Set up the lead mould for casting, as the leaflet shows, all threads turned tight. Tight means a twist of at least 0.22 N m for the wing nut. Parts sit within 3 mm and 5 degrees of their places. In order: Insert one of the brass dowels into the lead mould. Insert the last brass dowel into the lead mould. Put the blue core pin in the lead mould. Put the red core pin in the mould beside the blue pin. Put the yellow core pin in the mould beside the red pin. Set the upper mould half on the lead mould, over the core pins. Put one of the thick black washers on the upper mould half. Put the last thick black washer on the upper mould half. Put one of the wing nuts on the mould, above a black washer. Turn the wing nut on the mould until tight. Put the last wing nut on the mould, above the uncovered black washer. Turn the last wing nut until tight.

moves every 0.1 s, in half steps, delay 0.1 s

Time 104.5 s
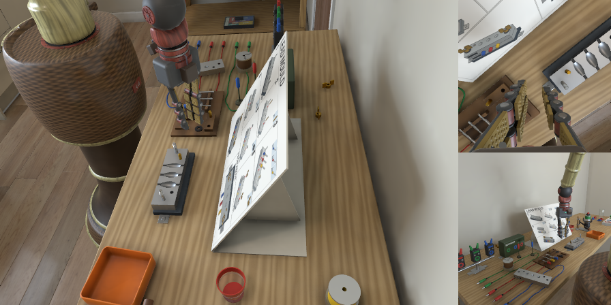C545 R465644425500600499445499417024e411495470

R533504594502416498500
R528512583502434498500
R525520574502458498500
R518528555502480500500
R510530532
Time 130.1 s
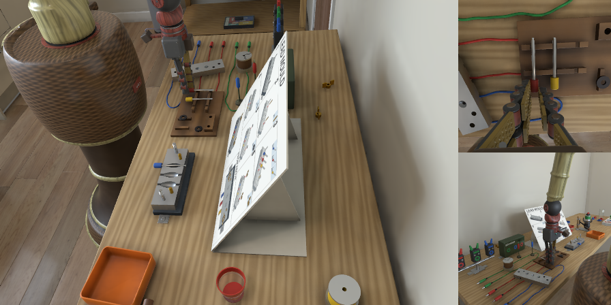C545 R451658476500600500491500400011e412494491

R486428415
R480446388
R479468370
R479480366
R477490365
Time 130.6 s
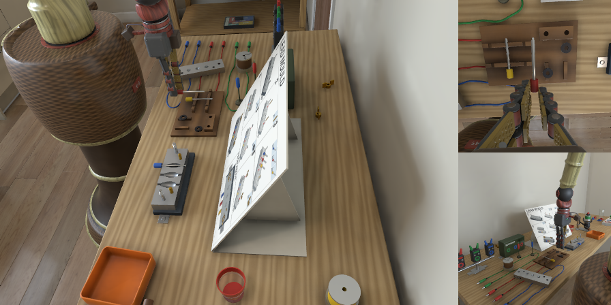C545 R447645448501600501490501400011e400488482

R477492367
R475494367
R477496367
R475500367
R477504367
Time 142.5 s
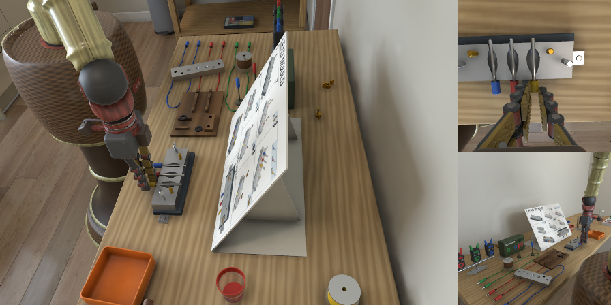C545 R437659384500600500493500400015e402510443

hold
hold
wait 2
R499494504
hold
hold
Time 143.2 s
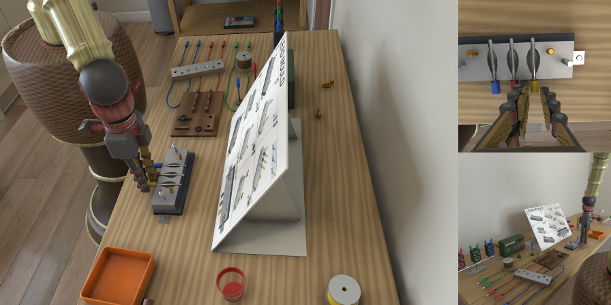C545 R437659384500600500493500400018e402510443

R497496504
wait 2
R498482502
R499466506500500500540
R504446529500500500540
R507438562500498500540
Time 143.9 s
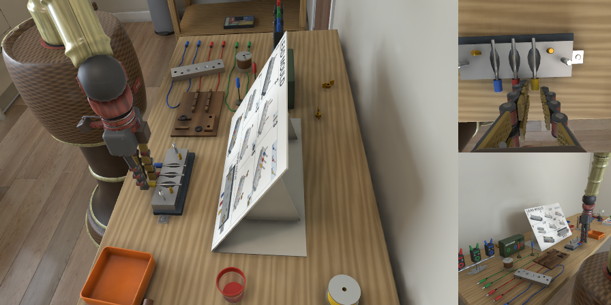C545 R437655385500600500493500400018e400506446

R512452597500494500540
R515476619500492500540
R517494630500490502539
R519496630502490500500
R519498630502492500500
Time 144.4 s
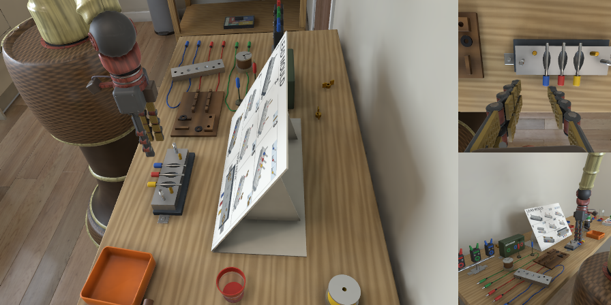C545 R440648408500600499498499400046e400497461

R517498632502492500500
R517498634502492500500
R517498632502492498500
R519498632502492498500
R519496630502492500500
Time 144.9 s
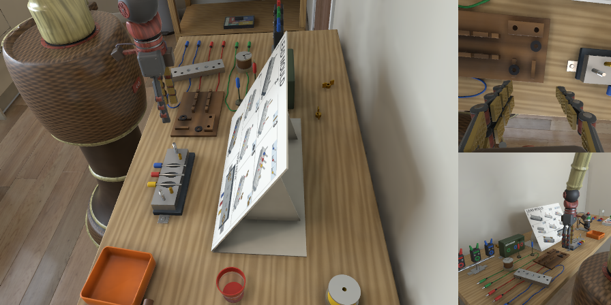C545 R446648444500600499505499400068e402490481

R519498632502492500500
R517498632502492500500
R517498630502492498500
R519498630504492499500
R519498630504492499500
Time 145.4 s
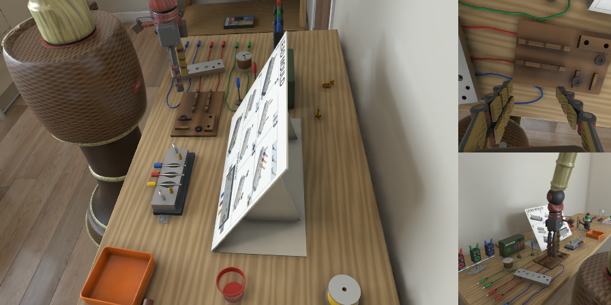C545 R451648477500600498512498401068e403487497

R520500628504492501500
R517506618502492500500
R515516603504492499500
R510526570504494499500
R505530537
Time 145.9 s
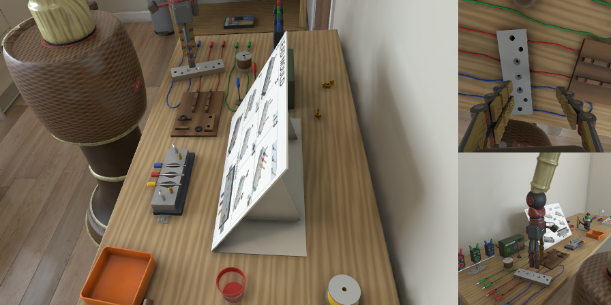C545 R455650507500600499519499402068e408489510

R500520512
hold
hold
hold
hold
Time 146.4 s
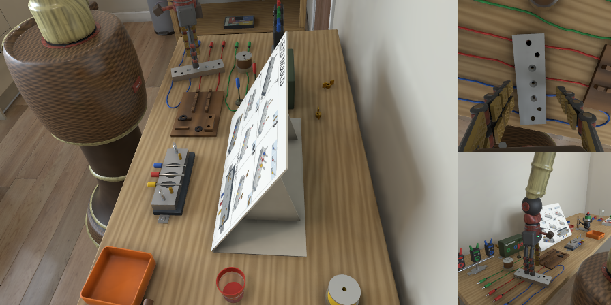C545 R456654510500600500519500402068e410490510

hold
R500498498
R499500496
hold
R497498495
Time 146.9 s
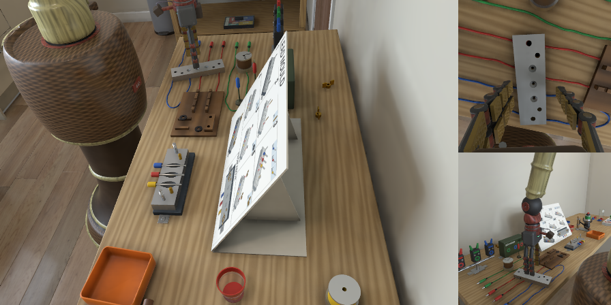C545 R456654509500600500520500402068e410491510

hold
hold
hold
R501518506
R502538512e549526507
R501546510
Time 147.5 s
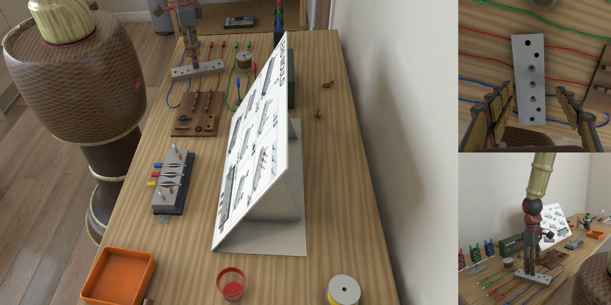C545 R456657510500600500519500402068e415493511

R501534504500500500475
R498520500
R496506499
hold
hold
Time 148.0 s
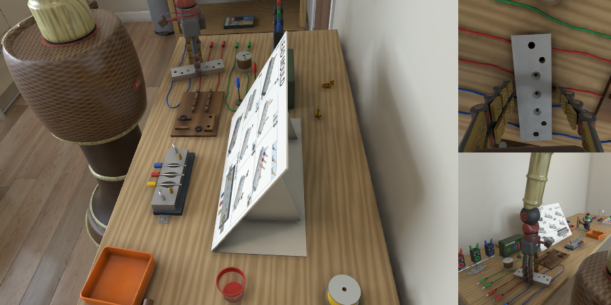C545 R457664511500600500519500402068e419497511

hold
hold
hold
hold
hold
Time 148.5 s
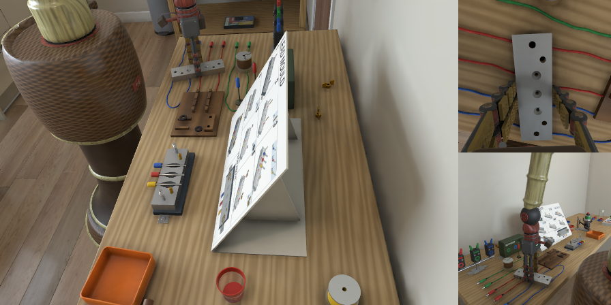C545 R457663511500600500519500402053e420497511

R498486498
R499472496
R498438486
R494410471
R495400439500498498500
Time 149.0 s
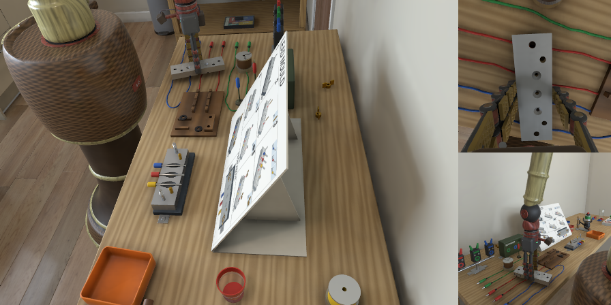C545 R457656510500600500519500402053e411490510

R491416408500490500500
R493444384500468500500
R494468374500446502500
R493484370498442500500
R493490370498450500500
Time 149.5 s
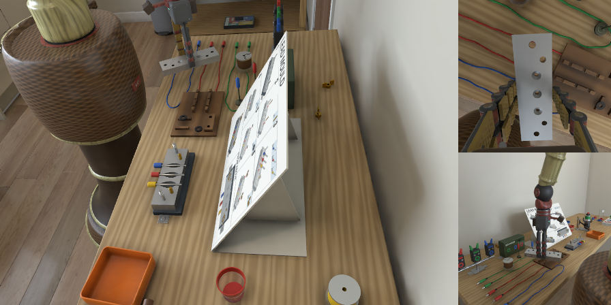C545 R455642488500600501539501408053e402484501

R489494369498456500500
R489496367498458500500
R491496365496460499500
R491494367496460499500
R491494367498460500500
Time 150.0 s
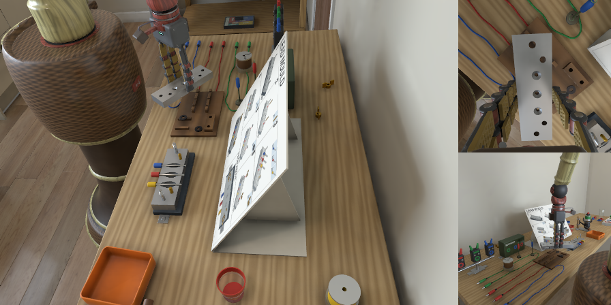C545 R453641451500600501574501433053e402487483

R491494367498460500500
R491496367498458500500
R493496370498456500500
R493496370498446500500
R493498372496438499500
